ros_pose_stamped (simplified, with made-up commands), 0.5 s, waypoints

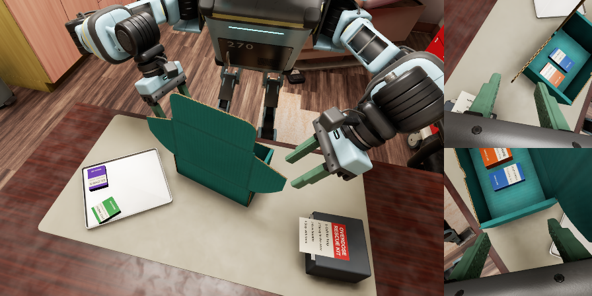R 531 -154 147, 18 39 -90, 91 -42 0, 78. L 687 131 217, 13 -54 -83, -98 -22 -1, 46. Base. Camera 983 32 626, -61 -9 -79, -19 98 3
right_pose: {position: {x: 0.5306, y: -0.1539, z: 0.1474}, orientation: {x: -0.821, y: -0.527, z: -0.186, w: 0.118}}
right_gripper: {position: 0.0776}
left_pose: {position: {x: 0.6874, y: 0.1314, z: 0.2170}, orientation: {x: 0.747, y: -0.598, z: 0.229, w: 0.180}}
left_gripper: {position: 0.0463}
base: {forward: 0.0000, left: 0.0000, turn_left: 0.000}

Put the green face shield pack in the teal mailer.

right_pose: {position: {x: 0.5992, y: -0.2460, z: 0.1499}, orientation: {x: -0.857, y: -0.469, z: -0.188, w: 0.105}}
left_pose: {position: {x: 0.6875, y: 0.1312, z: 0.2170}, orientation: {x: 0.747, y: -0.598, z: 0.229, w: 0.180}}
base: {forward: 0.0000, left: -0.0001, turn_left: 0.000}
